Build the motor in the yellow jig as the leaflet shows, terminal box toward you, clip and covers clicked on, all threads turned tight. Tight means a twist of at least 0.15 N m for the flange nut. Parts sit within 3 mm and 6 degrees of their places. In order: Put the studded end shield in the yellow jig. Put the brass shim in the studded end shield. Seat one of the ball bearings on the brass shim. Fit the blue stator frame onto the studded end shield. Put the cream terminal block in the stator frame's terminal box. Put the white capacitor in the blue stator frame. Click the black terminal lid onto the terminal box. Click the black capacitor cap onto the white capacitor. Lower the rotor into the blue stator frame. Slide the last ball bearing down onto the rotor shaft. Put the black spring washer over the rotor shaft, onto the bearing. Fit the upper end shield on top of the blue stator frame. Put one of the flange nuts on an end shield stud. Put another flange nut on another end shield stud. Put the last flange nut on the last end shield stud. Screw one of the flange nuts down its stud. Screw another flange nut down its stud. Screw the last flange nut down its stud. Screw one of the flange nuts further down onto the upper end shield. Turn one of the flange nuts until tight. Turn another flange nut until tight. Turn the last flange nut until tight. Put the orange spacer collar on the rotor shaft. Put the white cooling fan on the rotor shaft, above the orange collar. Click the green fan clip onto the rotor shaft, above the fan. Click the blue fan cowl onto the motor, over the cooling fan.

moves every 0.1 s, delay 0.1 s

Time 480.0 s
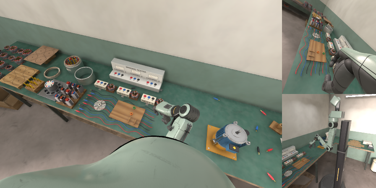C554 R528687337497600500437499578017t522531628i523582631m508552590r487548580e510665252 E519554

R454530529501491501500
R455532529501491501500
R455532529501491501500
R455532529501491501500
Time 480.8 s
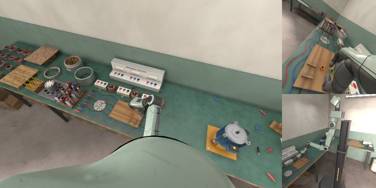C554 R488714362497600498419499558017t522531628i523582631m508552590r487548580e507664264 E519554

R484522510501497501500
R493513504
hold
hold
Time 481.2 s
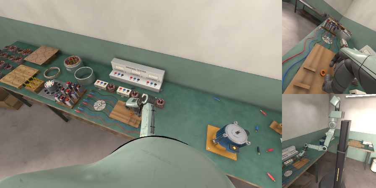C554 R482721366497600498416498555017t522531628i523582631m508552590r487548580e506662269 E519554

R498510496
R496519493501500501500
R497520494
R500516498
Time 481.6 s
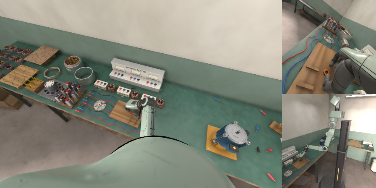C554 R481727364496600499416497555017t522531628i523582631m508552590r487548580e506663268 E519554

R500509500
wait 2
R500502499t500501500i500498500
R499503499499500500500t500505500i501495500
hold
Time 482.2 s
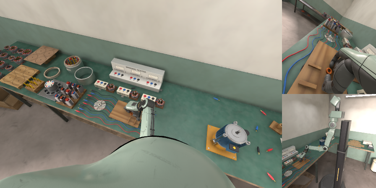C554 R481729364496600499416497555017t522531628i523582630m508552590r487548580e505663267 E519554

Ri501495501
Rt500502501i500496501
Ri500496501
Rt500502500i500495500
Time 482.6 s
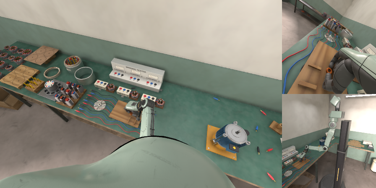C554 R480730364496600499416497555009t522535628i524575630m508552590r487548580e505663268 E519554

Rt500499500i500499500
Rt500501499i500498499m500500498r500501499
Rt500502499m500499496r500500496
Rt500503499i500497499
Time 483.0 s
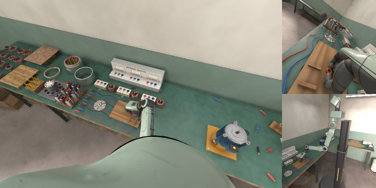C554 R480730364496600499416497555008t522535628i524573630m508552589r487548580e505663268 E519554

Rm500500496r500500496
R501501498t500502500m500500496r500500497
Rm500500496r500500497
R500501499m500500496r500501497
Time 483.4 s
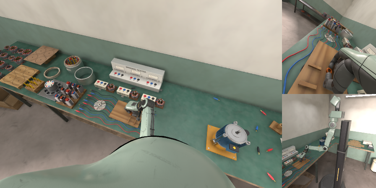C554 R481730364496600499416497555006t522537628i524573630m508552584r487548575e505663268 E519554

hold
hold
R504488498500501499500m500501498r500501498
R511474496500502499500
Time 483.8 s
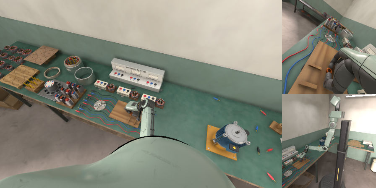C554 R481730364496600499416497555006t522537628i524573630m508552580r487549572e505663267 E519554

R526465492500506500500t501503499i501497499
R540462487500510501500
R547460484499511500500
R548460484499511500500i500497499
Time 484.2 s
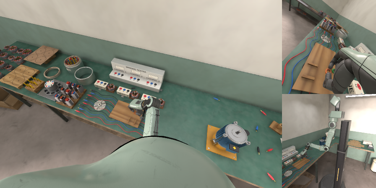C554 R491716360496600500422497562006t523537628i524572630m508553579r487550570e507664261 E519554

R548460484499511500500
R548460484499511500500
R548460484499511499500
R548460484499512499500
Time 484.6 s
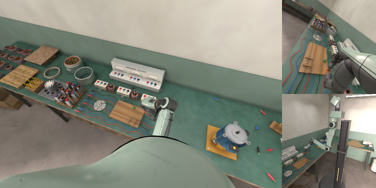C554 R512698353495600501433496574006t523537629i524572630m508553579r487550570e509665257 E519554

R548460484499512500500
R548460485499511500500
R550462485498511499500
R552466484498512499500
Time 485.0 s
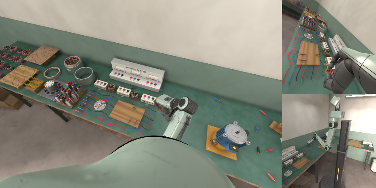C554 R533680346495600502447496585006t523537629i524572630m508553579r487550570e514664259 E519554

R556477482499513500500
R560488480499514500500
R561496480499515500500
R562498480499515499500
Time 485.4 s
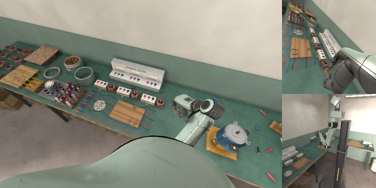C554 R557670338495600502465496594006t523537629i524572630m508553579r487550570e524662262 E519554

R562500480499515499500
R562500480499515499500
R562500480499515499500
R562500480500515499500
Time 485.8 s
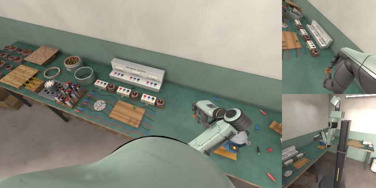C554 R584670330495600503487497599006t523537629i524572630m508553579r487550570e534659261 E519554

R563500480500515499500
R563500480500515499500
R562500480500515499500
R562500480499515499500
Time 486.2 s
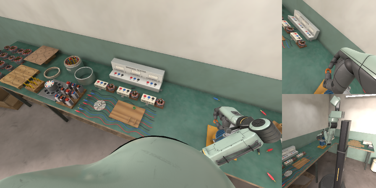C554 R611670321495600504509497600006t523537629i524572630m508553579r487550570e546655260 E519554

R561499480499515499500
R557500481500514499500
R542505486500510498500
R526510492500506498500
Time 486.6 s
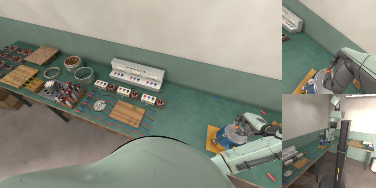C554 R637670312495600504530497595006t523537629i524572630m508553579r487550570e559648258 E519554

R511508497
hold
R500500500
hold
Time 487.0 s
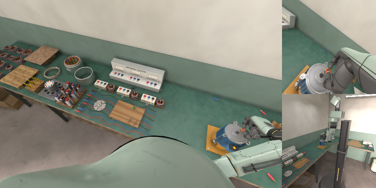C554 R643673310497600505535497594006t523537629i524572630m508553579r487550570e561647257 E519554

R500500500500501501500
R496501499501500505500
R493502499502499509500
R495503499
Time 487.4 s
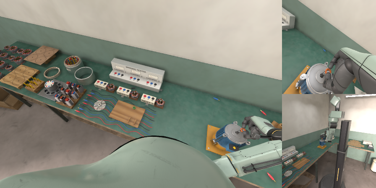C554 R643673310494600505535497593006t523537629i524572630m508553579r487550570e562646257 E519554

R499503500500500502500
R501503501
R501502502
R501502501
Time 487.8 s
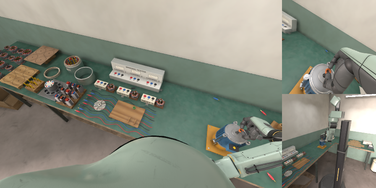C554 R641674310488599506535498594006t523537629i524572630m508553579r487550570e563645257 E519554

R501501501
R501501501
R501501501
R500502500
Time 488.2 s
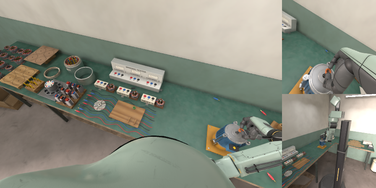C554 R642675310488599506535499594006t523537629i524572630m508553579r487550570e563645257 E519554

R499503500
R499510500
R500516500
R500519500
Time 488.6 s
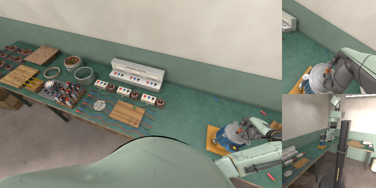C554 R642677311488599506535498594006t523537629i524572630m508553579r487550570e563646257 E519554

R500517500
R500510500
R499503500
hold
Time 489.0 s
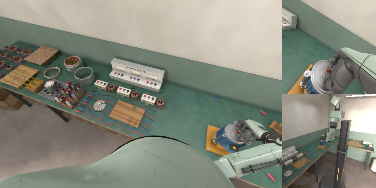C554 R642684310488599506535499594006t523537629i524572630m508553579r487550570e561647257 E519554

hold
Rt500503499
Rt500501500i500499500
Rt500499500i500501500
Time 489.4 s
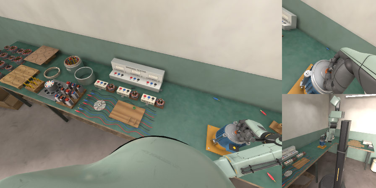C554 R642684310488599506535499594006t523537629i524572630m508553579r487550570e561647257 E519554

hold
Rt500499500i500502500
R501498500t500496500i499506500m500499505r500499504
R500491500t500496500i499507500m500500507r500499506
